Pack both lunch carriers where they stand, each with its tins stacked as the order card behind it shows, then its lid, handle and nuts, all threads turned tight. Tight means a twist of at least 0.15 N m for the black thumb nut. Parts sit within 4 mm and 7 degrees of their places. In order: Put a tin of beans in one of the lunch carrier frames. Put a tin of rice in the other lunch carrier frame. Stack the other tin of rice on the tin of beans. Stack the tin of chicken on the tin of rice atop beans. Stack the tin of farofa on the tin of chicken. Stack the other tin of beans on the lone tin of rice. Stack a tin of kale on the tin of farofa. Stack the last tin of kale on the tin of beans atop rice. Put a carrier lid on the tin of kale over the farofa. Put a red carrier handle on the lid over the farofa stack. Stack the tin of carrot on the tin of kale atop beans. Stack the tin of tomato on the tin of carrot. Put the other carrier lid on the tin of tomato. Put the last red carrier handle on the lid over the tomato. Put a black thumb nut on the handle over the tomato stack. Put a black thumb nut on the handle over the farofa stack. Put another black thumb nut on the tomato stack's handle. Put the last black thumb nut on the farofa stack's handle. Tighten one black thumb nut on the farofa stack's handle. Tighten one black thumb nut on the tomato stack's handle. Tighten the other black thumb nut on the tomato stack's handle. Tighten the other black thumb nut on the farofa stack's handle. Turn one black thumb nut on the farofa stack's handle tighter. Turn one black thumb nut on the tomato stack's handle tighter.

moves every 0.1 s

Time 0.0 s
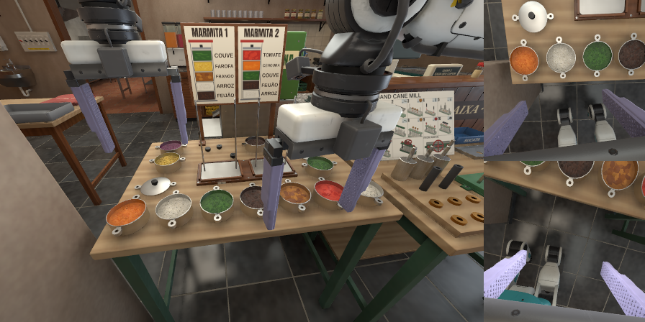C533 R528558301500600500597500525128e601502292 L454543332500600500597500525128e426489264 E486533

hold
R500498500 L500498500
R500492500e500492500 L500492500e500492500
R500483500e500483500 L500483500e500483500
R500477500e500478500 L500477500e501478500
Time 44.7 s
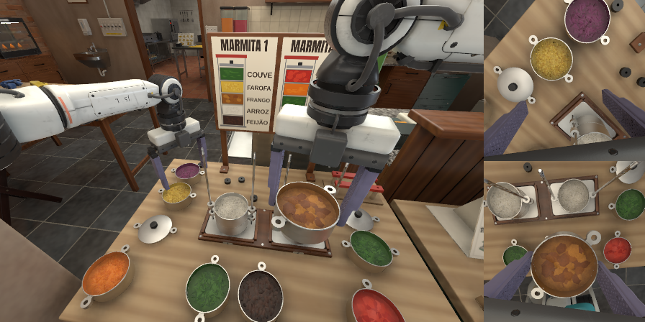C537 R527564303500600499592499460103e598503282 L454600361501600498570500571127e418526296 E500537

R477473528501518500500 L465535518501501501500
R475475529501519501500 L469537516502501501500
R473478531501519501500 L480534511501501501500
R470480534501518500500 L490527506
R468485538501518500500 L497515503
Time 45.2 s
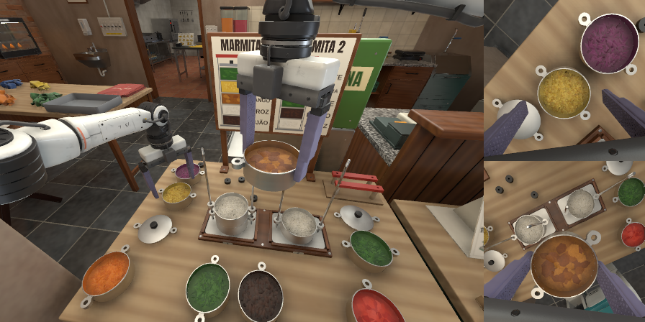C537 R512551320500600499572499430103e578497287 L440618368500600499571500570127e419538298 E500537

R467490540501518500500
R467496539501516500500
R468501537501514500500
R473505532501511501500
R480507525501508501500
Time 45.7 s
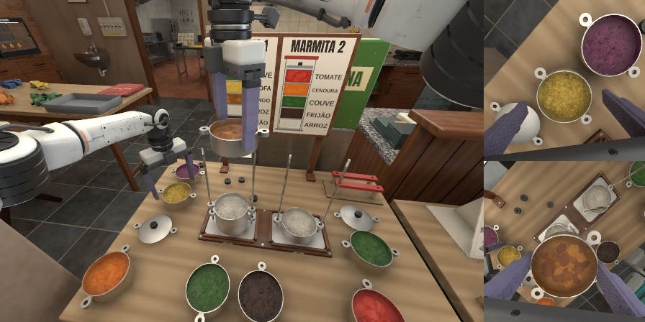C537 R495550339500600498549499413103e549501291 L440619368500600500571500570127e419538298 E500537

R489505515502504500500
hold
hold
R501499501
hold
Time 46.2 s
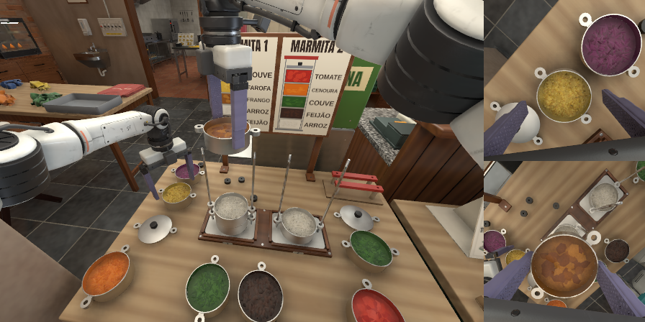C537 R492551343500600500546500411103e542504290 L440619368500600500571500570127e419538298 E500537

hold
R500509497
R501519495500501500500
R501523496
R500522498e510504504
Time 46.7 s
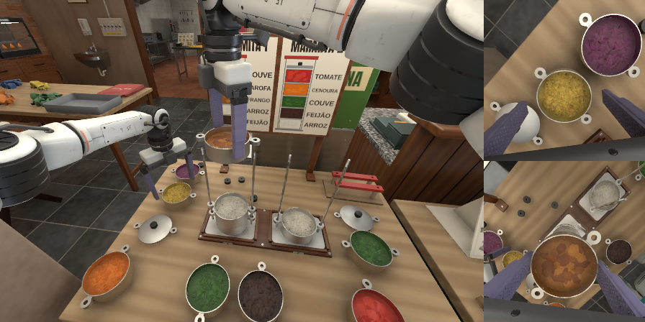C537 R492558342500600500545500411103e547505292 L440619368500600500571500570127e419538298 E500537

R500518499e506503503
R500516499e505504503
R500525499e506507505
R500536500
R500543501
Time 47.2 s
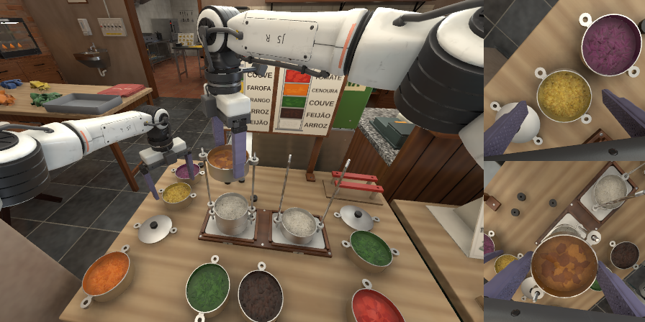C537 R492572342500600500545500411103e551509295 L440619368500600500571500570127e419538298 E500537

R500546500
R500546500
R500546500
R500544500
R500538500
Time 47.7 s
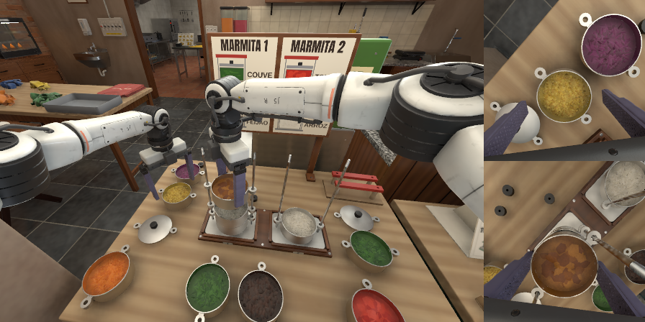C537 R492598342500600500545500411103e553520299 L440619368500600500571500570127e419538298 E500537

R500527500
R499516499
R500506499
R500501500
hold
hold
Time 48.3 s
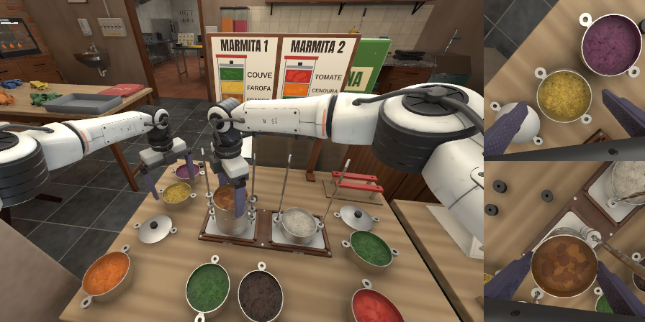C537 R492606342500600500545500411103e553524300 L440619368500600500571500570127e419538298 E500537

R500501500500500500525 L500511499
L500522499
R500500500 L500526499
L500522500500500500469
L500514500
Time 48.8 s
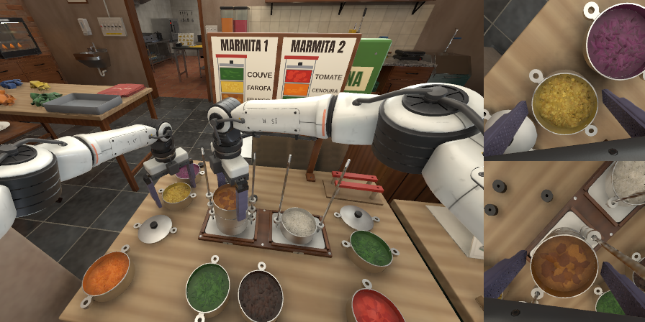C537 R492606341500600500545500411128e553524300 L440630368500600499571501570127e421544298 E500537

L500505500
hold
L500500500
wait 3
L500500500500500500490
hold
hold
R500492500 L500491500
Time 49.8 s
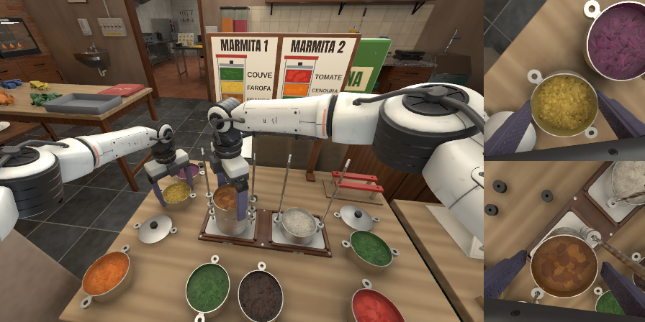C537 R492606341500600500545500411128e553524300 L440630368500600499571501570103e421544298 E500537

R500481500 L501481500
R500467500 L501466500e493478499
R502459499500499500500 L501455499e494472499
R508463497500494500500 L501449499
R516474493500489500500 L503448499
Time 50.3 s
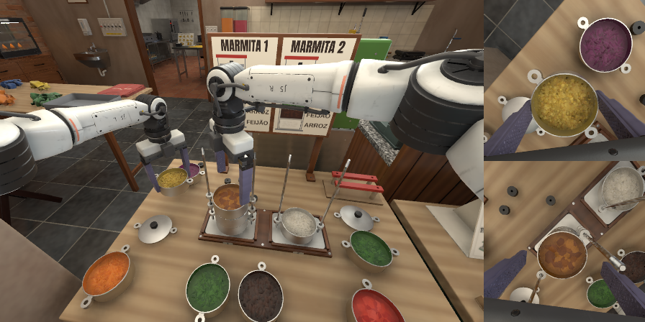C537 R494588341500600501551501414128e555516298 L441609368500600500571500570102e418533297 E500537

R528486485499483500500 L504447499
R538496477499477500500e546488494 L505447498500499500500
R539505469500472500500 L507448496
R535513463500469499500 L509449496
R527519460499467499500 L511449495500499500500
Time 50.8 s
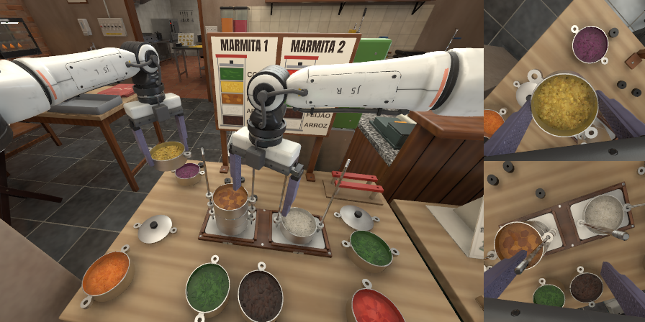C537 R513589325500600501586501448128e579512294 L444580366500600500571500571102e419520296 E500537

R520522458499465500500 L512450494
R512525455499465500500 L516452492
R505526455499466499500 L521454490
R498528456499467499500e500510503 L526457488500499500500
R492530458500468500500e493508505 L530462486
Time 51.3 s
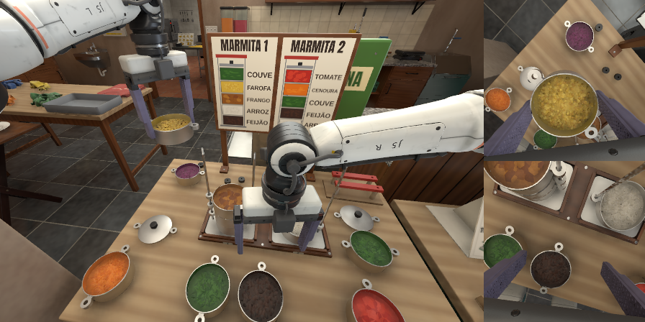C537 R516604302500600500599500511128e589517293 L456555361500600500569500572102e428508294 E500537

R488533461500471500500e486513509 L536470482
R487533466499476500500e481518511 L541477480
R490530477499482500500e483516509 L545487479500499500500
R494524488500489500500 L546496478
R497513496500495500500 L546503478
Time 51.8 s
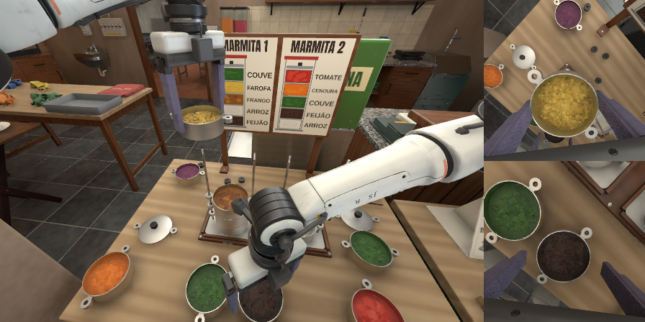C537 R511619288500600500589500545128e581525297 L479547350499600500569500573102e437501291 E500537

R499504499 L544508479e514496498
R500500500 L535511483
L524509488
L512505494
hold
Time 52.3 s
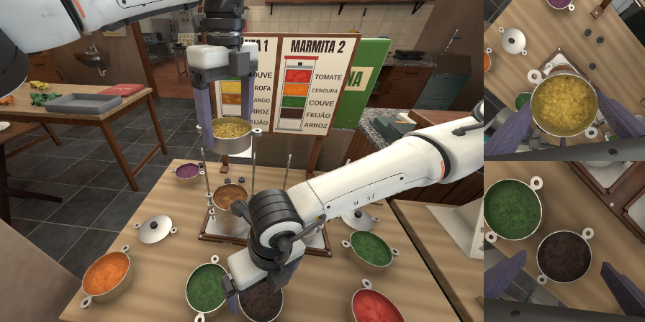C537 R511619288500600500589500546128e581525298 L493551343500600500569500573102e442501291 E500537

L500500500
hold
L499501499
L498509497500499500500
L497518496
L498523497
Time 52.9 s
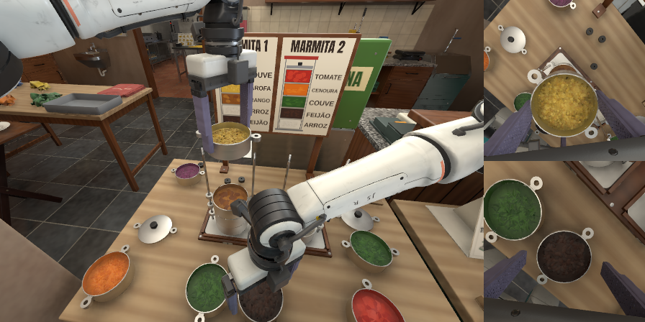C537 R511619288500600500589500546128e581525298 L492555342500600500568500573102e438502291 E500537

L499522498
L500518499
L499517500
L499526500
L500537500
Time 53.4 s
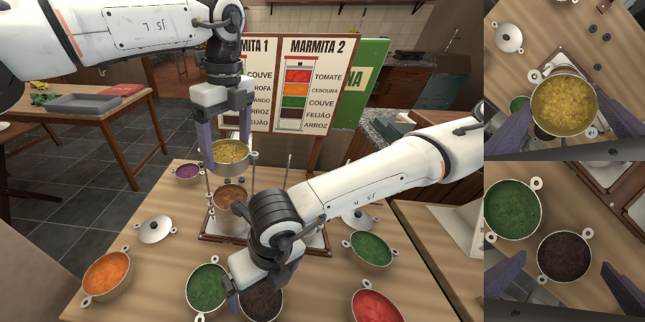C537 R511619288500600500589500546128e581525298 L492568342500600500568500573102e434506294 E500537

L500544500e494516506
L500546500e495516506
L500544499
L500539499
L500528500
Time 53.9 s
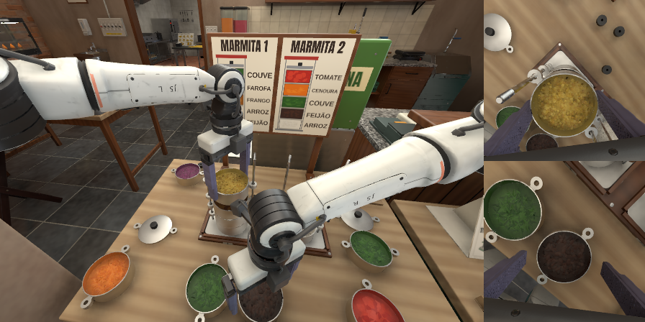C537 R511619288500600500589500546128e581525298 L492592341500600500568500573102e432516297 E500537

L500517500
L500507500
hold
hold
R500511500 L500501500500500500525
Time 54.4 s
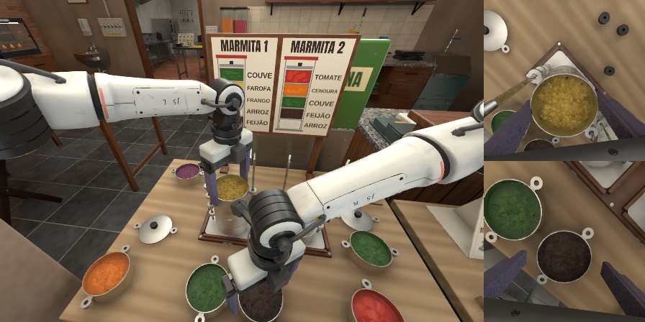C537 R511620288500600500589500546128e581525298 L492596342500600500568500573102e432518298 E500537

R500522500
R500525500
R500522501500500500469
R500513501
R500505500
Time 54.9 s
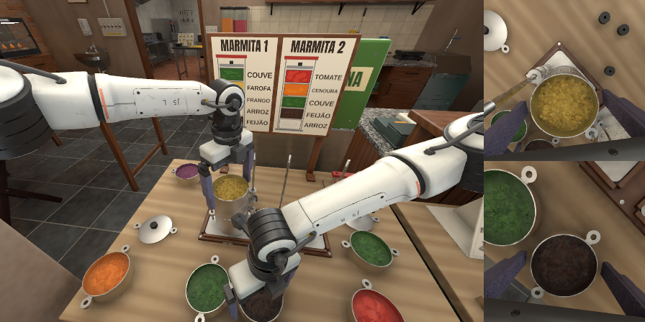C537 R511630288500600500589500546128e579532299 L492597341500600500568500573127e432518298 E500537

hold
hold
hold
hold
hold
R500491500500500500490 L500492500
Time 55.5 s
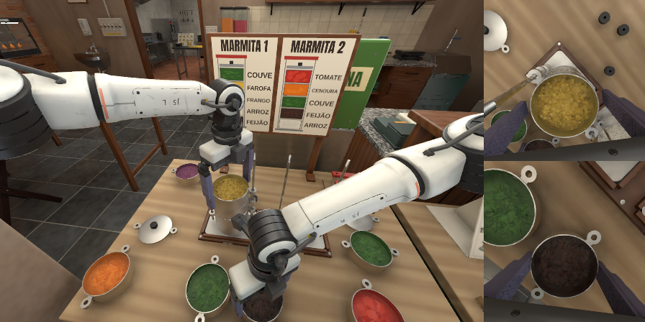C537 R511630288500600500589500545103e579532299 L492596341500600500568500573127e432518298 E500537

R500480500 L499483500
R500466500 L499472499
R500454500 L497464497
R500448500 L491461490
R500447500500501500500e508469490 L483463482
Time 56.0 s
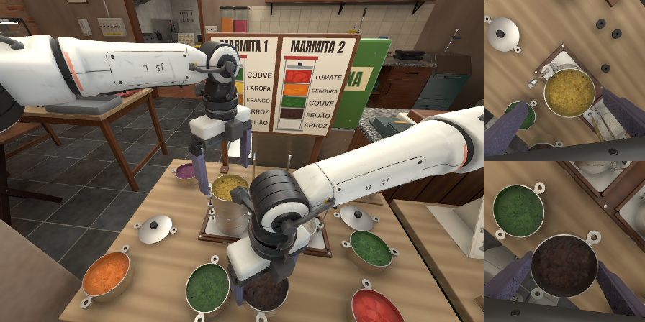C537 R511608288500600500589500545103e583522296 L489579338500600500568500573127e429511295 E500537

R502448503500508500500e509470488 L476472475e470479485
R505449508500516500500e512473486 L471482471
R509451514500522500500e514477485 L469495469
R513452519500525500500e514480485 L471506470
R516454523500528500500e514480484 L477512477
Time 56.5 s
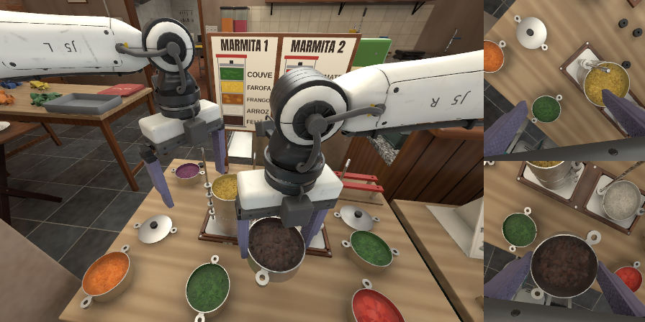C537 R516581295500600500599500511103e590507289 L474574323500600501568499573127e410504286 E500537

R517457525500531500500e512481484 L485513485
R518459527500532500500e509484486 L493509492
R520460529500533500500e507485487
R521462531500533500500e505486488
R523465532500532500500e502488490
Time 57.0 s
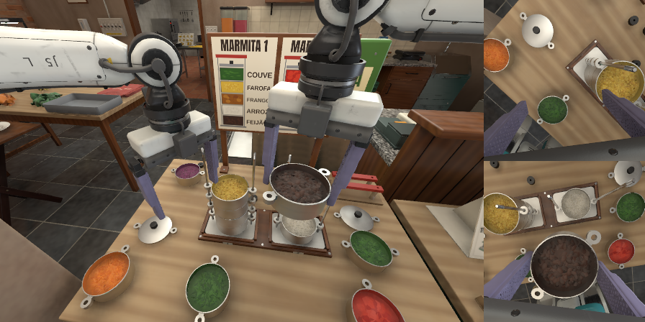C537 R527559311499600499587500450103e595499281 L471577320500600500568500573127e405505284 E500537

R525470535501531499500
R526475538501529499500
R527484540500527499500
R527493539500523500500
R522501532501517500500
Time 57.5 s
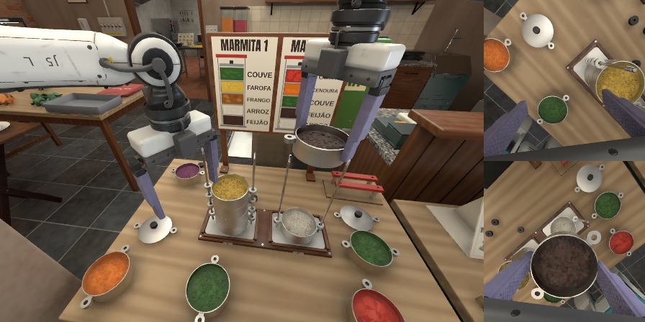C537 R541549332499600499552499415103e594497280 L471577320500600500568500573127e406505284 E500537

R516505523501511499500
R508504512501505499500
hold
hold
hold
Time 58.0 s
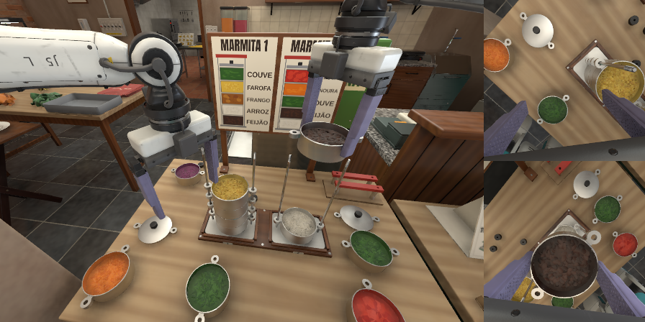C537 R544551336500600500546500411103e594498282 L471577320500600500568500573127e406505284 E500537

hold
hold
R499509497
R499519495e507503498
R500523496500501500500
R500521498
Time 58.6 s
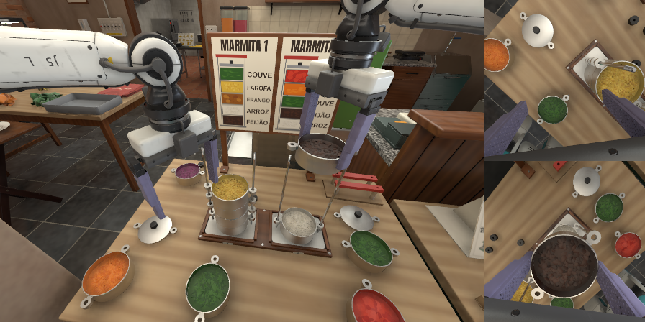C537 R544559335500600500545500411103e596500281 L471577320500600500568500573127e406505284 E500537

R500518499
R500517499
R500525499
R500535500
R500542500
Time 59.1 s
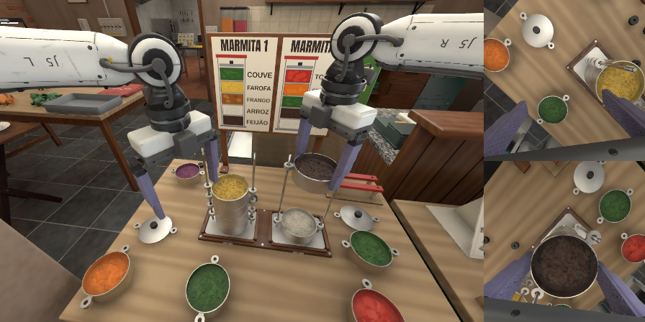C537 R544574334500600500545500411103e599505283 L471577320500600500568500573127e406505284 E500537

R500545500e503515506
R500547500e502515506
R500546500e501517507
R500546500e501519507
R500546500e500519507
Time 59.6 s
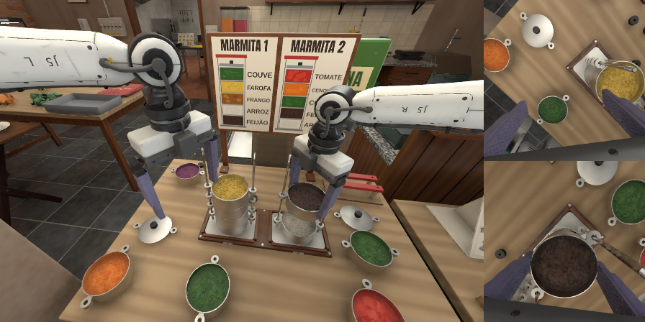C537 R544600334500600500545500411103e600515287 L471577320500600500568500573127e406505284 E500537

R500543500e499519507
R500538500e497517507
R500527500
R500516500
R500506500
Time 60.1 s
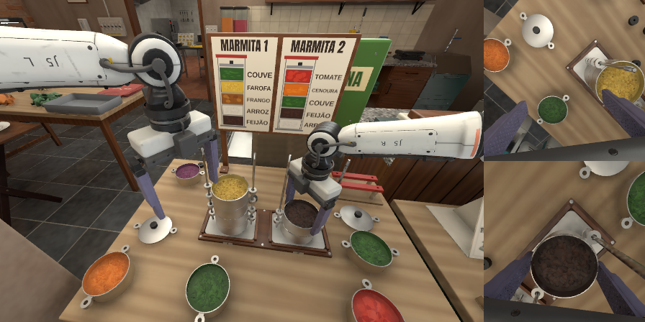C537 R544616335500600500545500411103e599523290 L471577320500600500568500573127e406505284 E500537

hold
hold
R500501500500500500525 L501508495500505500500
R500500500 L503516489500512500500
L505524484500522500500
R500499500 L507530481500531500500
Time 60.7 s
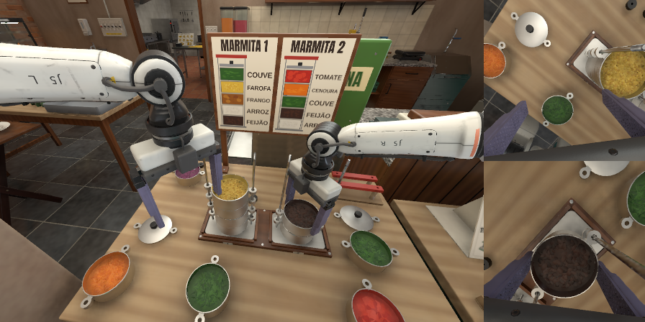C537 R544616335500600500545500411103e599523290 L473583316500600500580500559127e405508285 E500537

R500491500 L507532479500535500500
R500479500 L506531480500536500500e499513505
R500464500 L506530480500537500500e503513506
R500452500 L506529480499537500500e504515507
R501448499 L506529481499537500500e504515507
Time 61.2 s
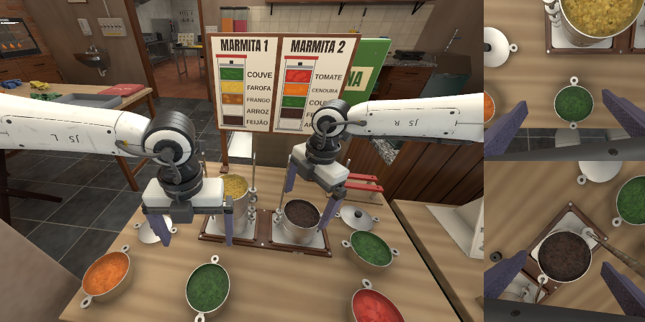C537 R544601335500600500545500411128e600517287 L476600305500600500600500494127e405517289 E500537

R503450498 L506530480500537500500
R513461495 L507532479500535500500
R525474491 L507532479500532500500
R539488486e529497476 L506526483500525500500
R547498482500501500500e535503470 L504519488500516499500
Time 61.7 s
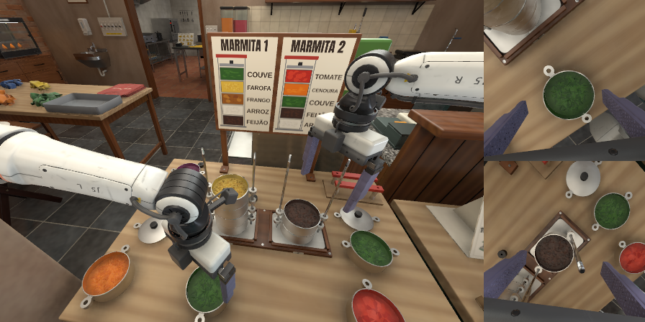C537 R555583331500600500545500411128e609510278 L480617294499600500578500437127e409525293 E500537

R551507480e536510468 L502510494500508499500
R550514480499501500500e534515467 L501503497
R549520481
R546525483500501499500
R539532485500501499500
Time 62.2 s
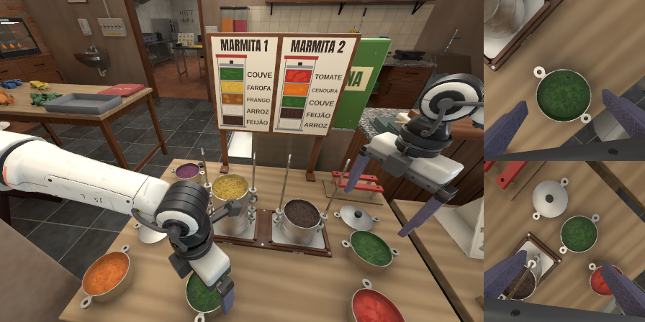C537 R581591320499600501544501410128e627519260 L480619292500600500573500432127e409527293 E500537

R531539488
R519546493
R507549498
R501543500
R500531500
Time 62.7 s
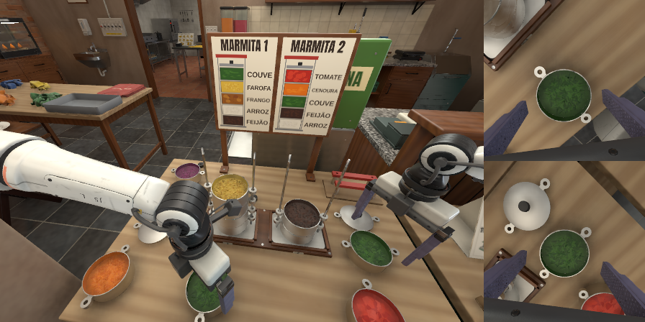C537 R590615317500600500543500410128e631529256 L480619293500600500573500432127e409527293 E500537

R500516500500501500500
R500505500
hold
hold
L500511500
